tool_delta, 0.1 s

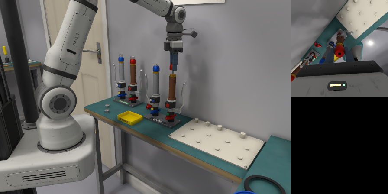R 128 215 976, 1 100 2, 15 1 -99, 32. Camera 499, 0 35 94, 100 0 0

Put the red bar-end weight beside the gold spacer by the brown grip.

R500500521499498500490
